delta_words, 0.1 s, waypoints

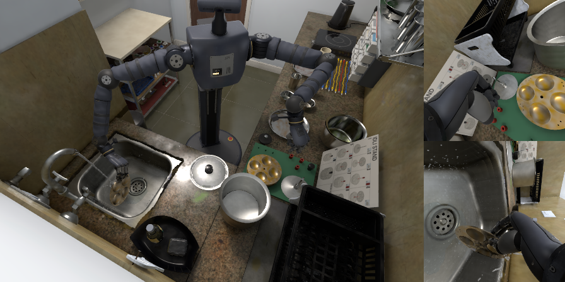R -473 1034 506, -7 77 -64, 98 -6 -18, 0, tips 15 41 124, 21 52 125, 4 52 125, -12 52 122, -28 51 109. L 379 824 545, 0 100 0, -35 0 94, 0, tips 21 -44 80, 18 -48 125, 6 -44 75, -10 -40 66, -22 -39 60. Base. Camera 1028, 1 81 59, 100 -1 0

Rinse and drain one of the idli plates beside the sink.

R right 1 up 1 near 2 tipnear 1 cw 4 tipright 4t501539477i497476486m500493497r500496498l500500500 L right 0 tipaway 0t500500500i500499500m500499499r500500500l500500500 B500500500
